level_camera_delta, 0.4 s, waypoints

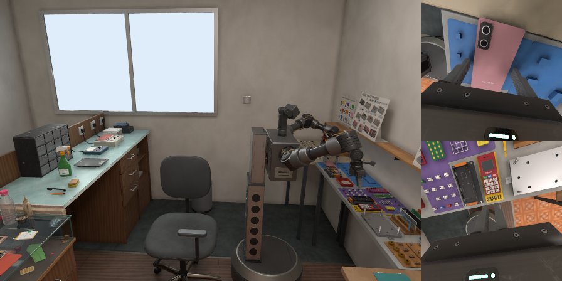R 899 740 1521, 25 97 -1, -7 1 -100, 13. L 1037 881 2239, 0 100 0, 100 0 -8, 88. Base. Camera 1754, 0 29 96, 100 0 0

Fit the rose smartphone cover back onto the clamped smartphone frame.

R500500500 L500502500500500500460 B500500500
